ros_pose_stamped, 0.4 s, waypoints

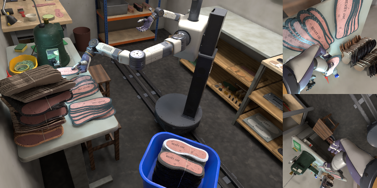R 549 -146 912, 53 85 2, 13 -6 -99, 47, tips 15 16 124, 21 78 125, 4 77 125, -12 78 122, -27 80 110. L 573 703 918, 28 96 8, 11 -11 99, 0, tips 15 -38 124, 21 -54 126, 5 -52 124, -13 -50 122, -28 -50 110. Base. Camera -250 1540 1706, 30 -70 -65, -90 -44 6
right_pose: {position: {x: 0.5495, y: -0.1462, z: 0.9125}, orientation: {x: -0.686, y: 0.146, z: -0.244, w: 0.670}}
right_gripper: {position: 0.0466}
right_thumb: {thumb_x: 0.0151, thumb_y: 0.0161, thumb_z: 0.1242}
right_index: {index_x: 0.0210, index_y: 0.0778, index_z: 0.1252}
right_middle: {middle_x: 0.0040, middle_y: 0.0775, middle_z: 0.1253}
right_ring: {ring_x: -0.0124, ring_y: 0.0783, ring_z: 0.1218}
right_little: {little_x: -0.0272, little_y: 0.0800, little_z: 0.1095}
left_pose: {position: {x: 0.5726, y: 0.7032, z: 0.9185}, orientation: {x: 0.143, y: 0.663, z: 0.733, w: 0.055}}
left_gripper: {position: 0.0000}
left_thumb: {thumb_x: 0.0150, thumb_y: -0.0384, thumb_z: 0.1239}
left_index: {index_x: 0.0214, index_y: -0.0536, index_z: 0.1256}
left_middle: {middle_x: 0.0047, middle_y: -0.0522, middle_z: 0.1236}
left_ring: {ring_x: -0.0129, ring_y: -0.0499, ring_z: 0.1220}
left_little: {little_x: -0.0278, little_y: -0.0504, little_z: 0.1095}
base: {forward: 0.0000, left: 0.0000, turn_left: 0.000}

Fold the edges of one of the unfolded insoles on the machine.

right_pose: {position: {x: 0.5492, y: -0.1465, z: 0.9126}, orientation: {x: -0.686, y: 0.146, z: -0.244, w: 0.670}}
right_gripper: {position: 0.0469}
right_thumb: {thumb_x: 0.0153, thumb_y: 0.0162, thumb_z: 0.1242}
right_index: {index_x: 0.0210, index_y: 0.0779, index_z: 0.1252}
right_middle: {middle_x: 0.0041, middle_y: 0.0776, middle_z: 0.1252}
right_ring: {ring_x: -0.0125, ring_y: 0.0779, ring_z: 0.1217}
left_pose: {position: {x: 0.5810, y: 0.7088, z: 0.9189}, orientation: {x: 0.148, y: 0.662, z: 0.732, w: 0.060}}
left_thumb: {thumb_x: 0.0154, thumb_y: -0.0511, thumb_z: 0.1198}
left_index: {index_x: 0.0204, index_y: -0.0466, index_z: 0.1236}
left_middle: {middle_x: 0.0048, middle_y: -0.0493, middle_z: 0.1220}
left_ring: {ring_x: -0.0125, ring_y: -0.0476, ring_z: 0.1209}
left_little: {little_x: -0.0278, little_y: -0.0503, little_z: 0.1095}
base: {forward: 0.0001, left: 0.0000, turn_left: 0.000}
